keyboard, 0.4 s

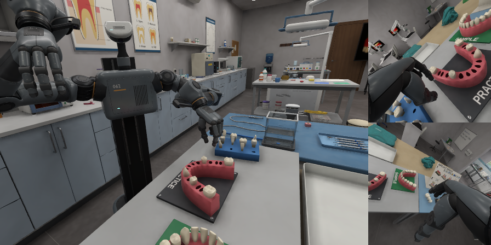R -300 45 414, 0 100 0, 49 0 -87, 96, tips 17 -13 122, 29 106 123, 6 107 125, -18 107 121. L 90 296 609, 5 99 -10, -66 11 74, 16, tips 16 -24 123, 26 -69 124, 6 -43 71, -13 -41 62. Base. Camera 410, -2 33 94, 100 5 0

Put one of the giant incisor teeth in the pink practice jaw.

R> a1 L> d43 f18 w81 k5 q34 l5 middle 0 1 1 ring 0 0 1
